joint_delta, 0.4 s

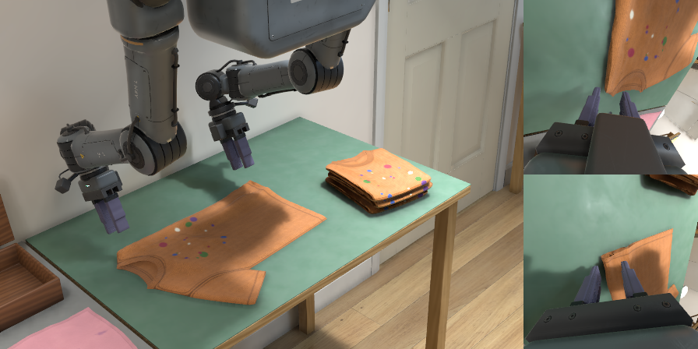R joints 11 -4 7 64 -38 -103 -57, 375 -200 70, -44 -2 -90, -90 -4 44, 38. L joints 8 -6 6 68 -33 -104 -58, 359 184 70, -44 -2 -90, -89 -4 44, 38. Torso joints 637. Base. Camera -930 877 973, 66 -58 -49, -68 -73 -5

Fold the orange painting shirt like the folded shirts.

R476496501537493496504500 L472497500542492500503503 B500500500
